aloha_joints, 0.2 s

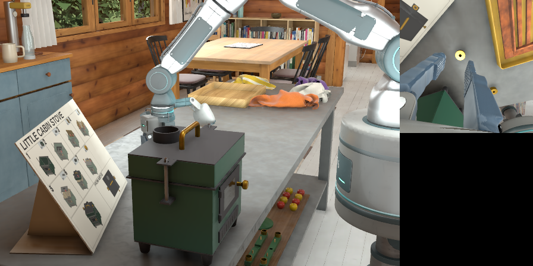R joints 5 56 85 0 39 -129, 658 -53 89, 0 0 -100, -83 -56 0, 44. Torso joints 241. Base. Camera 479 1291 590, 5 -96 -29, -100 -5 0
[0.085, 0.978, 1.479, 0.003, 0.682, -2.256, 0.48, 0.241, 0.000, 0.000, 0.000]

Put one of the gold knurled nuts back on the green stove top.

[0.087, 1.048, 1.459, -0.008, 0.623, -2.302, 0.48, 0.241, 0.000, 0.000, 0.000]
